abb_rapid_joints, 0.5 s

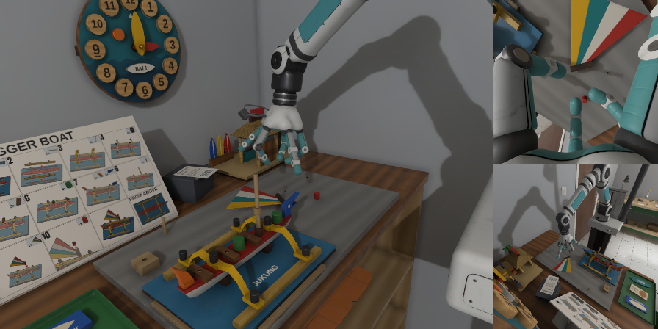R joints 10 28 100 13 51 85, 609 -53 136, 5 17 -98, -23 -96 -17, 42, tips 0 -33 135, 113 -36 129, 16 22 133, -15 21 133, -113 -37 129. Torso joints 660. Base. Camera 119 589 432, 64 -69 -35, -75 -66 -6
MoveAbsJ [10.1,27.8,100.1,12.8,51.3,85.3], vmax, fine, tool0;
g_MoveTo 41.8;
Set_thumb [0.0,-33.3,135.5];
Set_index [113.0,-36.4,128.9];
Set_middle [16.1,22.0,132.9];
Set_ring [-15.3,21.2,132.8];
Set_little [-113.1,-36.8,128.9];
Set_torso [660.5];
Set_base [0.0,0.0,0.0];

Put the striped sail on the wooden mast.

MoveAbsJ [12.1,34.0,101.1,16.2,42.2,99.5], vmax, fine, tool0;
g_MoveTo 23.9;
Set_thumb [0.0,-26.6,131.3];
Set_index [110.5,-35.9,131.4];
Set_middle [11.8,16.3,129.7];
Set_ring [-11.3,15.2,129.7];
Set_little [-111.6,-36.4,129.9];
